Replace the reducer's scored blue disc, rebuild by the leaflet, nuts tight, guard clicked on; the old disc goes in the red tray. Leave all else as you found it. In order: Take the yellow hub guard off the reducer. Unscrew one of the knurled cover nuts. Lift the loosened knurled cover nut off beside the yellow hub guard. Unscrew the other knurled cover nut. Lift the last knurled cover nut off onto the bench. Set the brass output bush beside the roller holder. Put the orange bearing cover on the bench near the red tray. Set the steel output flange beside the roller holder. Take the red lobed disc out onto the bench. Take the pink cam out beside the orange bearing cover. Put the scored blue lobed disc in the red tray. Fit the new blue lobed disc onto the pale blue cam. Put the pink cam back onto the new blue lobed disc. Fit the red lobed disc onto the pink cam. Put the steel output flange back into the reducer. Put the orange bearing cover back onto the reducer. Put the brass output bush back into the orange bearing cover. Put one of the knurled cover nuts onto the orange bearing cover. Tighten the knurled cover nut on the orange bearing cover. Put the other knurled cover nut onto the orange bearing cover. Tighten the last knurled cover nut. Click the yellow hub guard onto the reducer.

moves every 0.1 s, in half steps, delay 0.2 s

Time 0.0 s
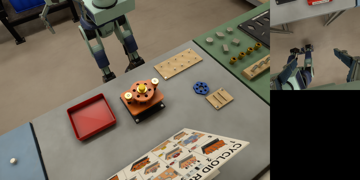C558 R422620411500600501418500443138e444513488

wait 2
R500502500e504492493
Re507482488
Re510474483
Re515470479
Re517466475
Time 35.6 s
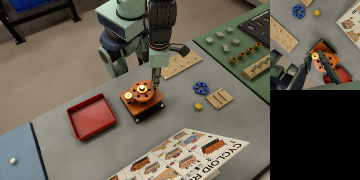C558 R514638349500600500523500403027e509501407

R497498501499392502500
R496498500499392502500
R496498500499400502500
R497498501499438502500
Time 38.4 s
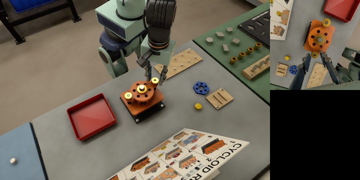C558 R513637349500600500414500550038e525505410

R502500501500608500500
R500500500501608498500
R500500500501606498500e554534506
R500500500500606500500
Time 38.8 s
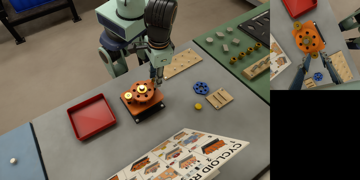C558 R513638349500600500479500598038e536510412

R500502500500608500500
R500502500500608500500
R500500500500600500500
R502500501500562500500
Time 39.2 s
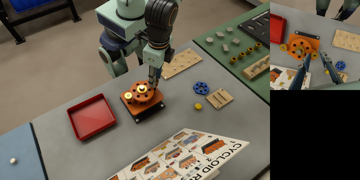C558 R513638349500600500558500581038e547517414

hold
hold
hold
R500500500500492500462
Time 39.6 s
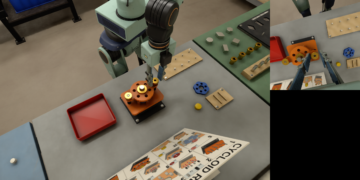C558 R513638349499600500584501554038e553523414

R498500499500478500500
R498500499500444500500
R500500500500410500500e464468495
R502500501500394500500
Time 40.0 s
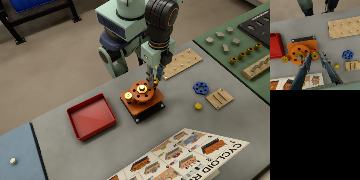C558 R513638349499600500576501565028e552522414

R502500501500392500500
R502500501500392500500
R502500501500392500500
R501500503500390500500
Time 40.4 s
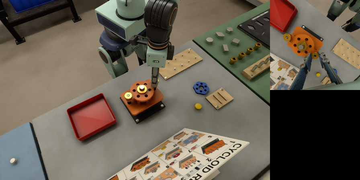C558 R513638349500600500507500600028e543514413

R501500503500392500500
R502500504500392500500e457480494
R501500503500392500500
R500500504502390501500
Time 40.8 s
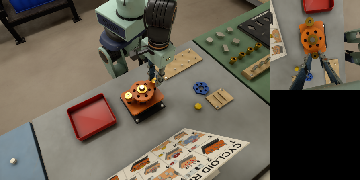C558 R513638349499600500431500573028e531507411

R500500504502390501500
R500500504502392501500
R500500504502392501500
R498500503502390501500
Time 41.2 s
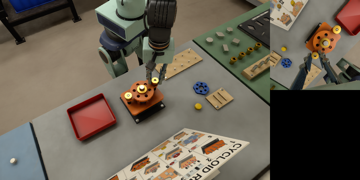C558 R514638349499600500400499498028e522504410

R498500503502392501500
R498500503502392501500e479496497
R498500503501392503500
R496500502499392502500
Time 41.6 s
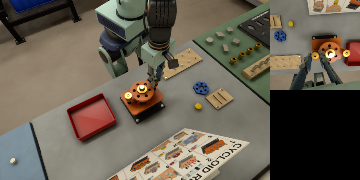C558 R514638349500600500434500425027e515502408

R497500501500392500500
R497500501502392501500
R497500501501392503500
R497500501499394502500
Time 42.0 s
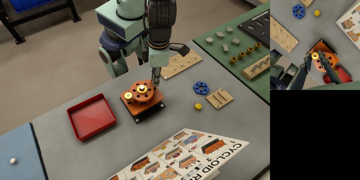C558 R514638349500600500512500401027e510501407

R497500501500390500500
R497500501500392500500
R497500501499400502500
R498500499499438502500
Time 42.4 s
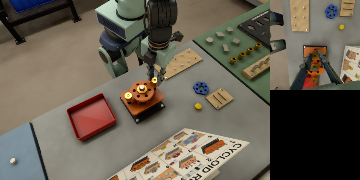C558 R514638349500600500581500441027e505500406

R498500499500480500500
hold
R498500499500500500500
hold
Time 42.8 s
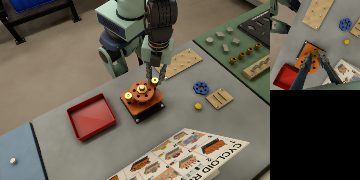C558 R514638349500600500597500476027e503500405

hold
R498488499
R498478499499502502500
R499474502500510500500
R500474500500524500500
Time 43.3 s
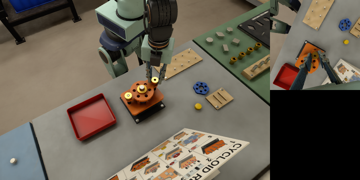C558 R514636349500600500597500476027e502500406

R506472494500548500500
R515472490500568500500
R532492481501578498500e527506493
R542514471501584498500
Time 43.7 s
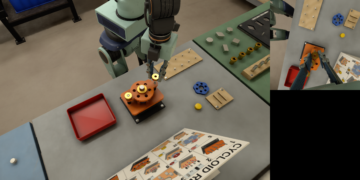C558 R514630349500600500587500451027e501498410

R550528466500586500500
R551530467500586500500
R551530467498586499500
R552532466498588499500
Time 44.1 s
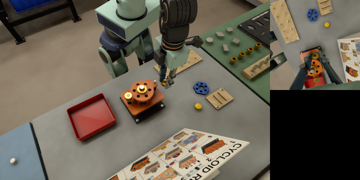C558 R524633342499600500541501409027e510501406

R548536470499586497500
R543540474499586497500
R535544476498586499500e561540478
R528548479500586500500
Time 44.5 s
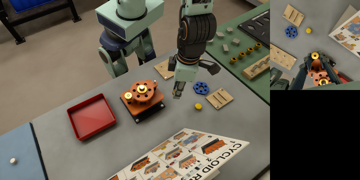C558 R535641335499600501475500403027e522508398

R522554485498586499500
R515558490498586499500
R507558495498580499500
R504556498498572499500
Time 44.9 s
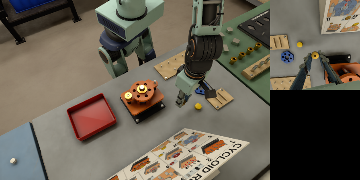C558 R541653331499600500421500439027e535518393

R501542498499554497500
R500526500501532498500
R500518500500514500500e514516496
R499514502
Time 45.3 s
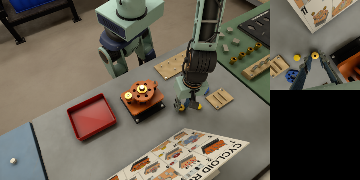C558 R541664331500600500401500483027e542526389

R499508502
hold
R499504502500500500500
hold
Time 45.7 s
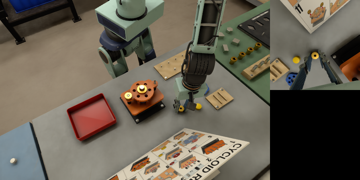C558 R541666331500600500401500487027e544529389

R500504500500500500514
hold
hold
hold
